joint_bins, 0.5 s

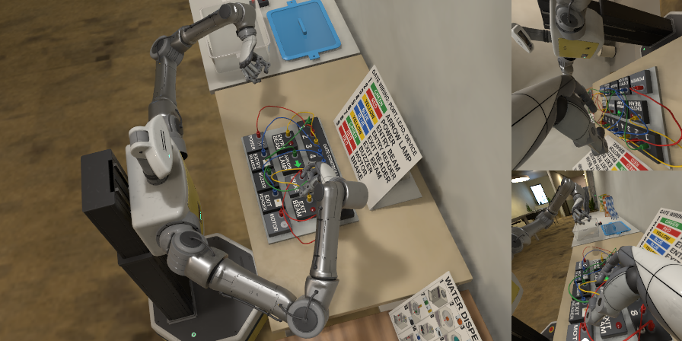R joints 64 56 -30 113 130 -77 22, 475 -81 1071, -65 27 -71, 38 92 0, 17, tips 16 27 122, 17 75 124, 7 47 80, -11 43 72. L joints 14 88 19 107 149 -91 -112, 465 395 1072, 50 -50 -71, 70 71 0, 18, tips 16 -27 122, 17 -75 124, 6 -47 80, -11 -43 71. Torso joints 603. Base. Camera 319 -890 2399, 2 56 -83, 97 -22 -13

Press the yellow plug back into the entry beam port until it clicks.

128 128 128 128 128 128 128 43 128 128 128 128 128 128 128 128 128 128 128 128 127 128 129 128 128 128 128 44 128 128 128 128 128 128 128 128 128 128 128 128 128 128 128 128
